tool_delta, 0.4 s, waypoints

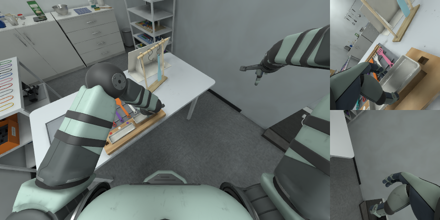R 450 348 434, 31 95 2, 46 -16 87, 61, tips 12 3 105, 20 76 105, 6 76 105, -8 34 55. L -130 611 397, -1 100 0, 63 1 -77, 51, tips 13 -8 104, 20 -71 106, 5 -72 105, -8 -36 47. Base. Head 0 55. Camera 696, 0 82 57, 100 0 0

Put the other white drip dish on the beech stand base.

R500500500500500500501t500500500i500500500m500500500r500500500 L498501509491507500486t501481497i499510500m501509499r500500500 B500500500
